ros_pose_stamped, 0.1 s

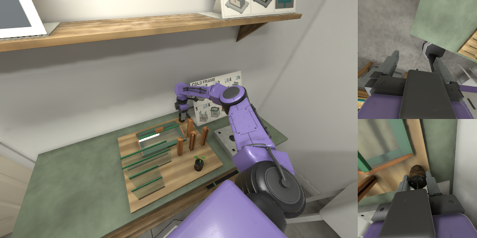R 607 -443 70, 1 0 -100, 95 -30 1, 44. L 400 441 380, 0 0 -100, 0 -100 0, 94. Base. Head -37 46. Camera 115 -48 686, 56 -42 -72, -60 -80 0
right_pose: {position: {x: 0.6066, y: -0.4434, z: 0.0699}, orientation: {x: 0.807, y: 0.591, z: 0.002, w: 0.002}}
right_gripper: {position: 0.0439}
left_pose: {position: {x: 0.4002, y: 0.4407, z: 0.3799}, orientation: {x: 1.000, y: 0.000, z: 0.000, w: 0.000}}
left_gripper: {position: 0.0940}
base: {forward: 0.0000, left: 0.0000, turn_left: 0.000}
head: {pan: -0.644, tilt: 0.800}

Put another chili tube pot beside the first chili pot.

right_pose: {position: {x: 0.6051, y: -0.4422, z: 0.0888}, orientation: {x: 0.807, y: 0.591, z: 0.002, w: 0.003}}
right_gripper: {position: 0.0380}
left_pose: {position: {x: 0.4003, y: 0.4406, z: 0.3799}, orientation: {x: 1.000, y: 0.000, z: 0.000, w: 0.000}}
